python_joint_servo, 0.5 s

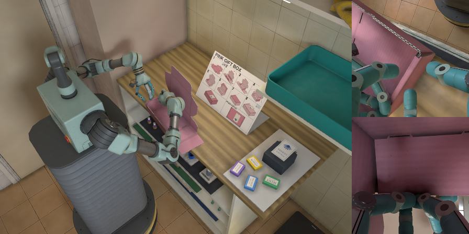R joints 37 17 -45 91 87 -63 -79, 532 79 877, 23 84 -49, -77 46 44, 0, tips 0 -1 137, -4 8 145, -10 -2 147. L joints 45 37 -45 104 116 -104 44, 457 109 887, -7 -55 -83, -78 55 -29, 38, tips 0 31 145, 22 -12 145, -21 -12 145. Torso joints 386. Base. Camera -184 -1024 2191, 38 53 -76, 77 -63 -5
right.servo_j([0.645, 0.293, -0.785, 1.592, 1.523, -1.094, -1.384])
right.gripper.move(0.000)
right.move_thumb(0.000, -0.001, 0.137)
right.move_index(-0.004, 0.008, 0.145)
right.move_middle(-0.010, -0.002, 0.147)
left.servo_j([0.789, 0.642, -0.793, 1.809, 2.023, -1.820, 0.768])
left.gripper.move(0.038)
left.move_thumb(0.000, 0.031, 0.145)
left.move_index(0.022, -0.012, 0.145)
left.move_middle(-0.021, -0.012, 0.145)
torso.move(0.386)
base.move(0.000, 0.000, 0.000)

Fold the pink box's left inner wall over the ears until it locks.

right.servo_j([0.637, 0.290, -0.790, 1.573, 1.518, -1.096, -1.398])
right.move_thumb(0.000, -0.013, 0.144)
right.move_index(-0.006, -0.003, 0.142)
right.move_middle(0.001, 0.000, 0.143)
left.servo_j([0.915, 0.586, -0.958, 1.852, 1.960, -1.961, 1.009])
left.gripper.move(0.047)
left.move_thumb(0.000, 0.031, 0.146)
left.move_index(0.027, -0.016, 0.146)
left.move_middle(-0.027, -0.016, 0.146)
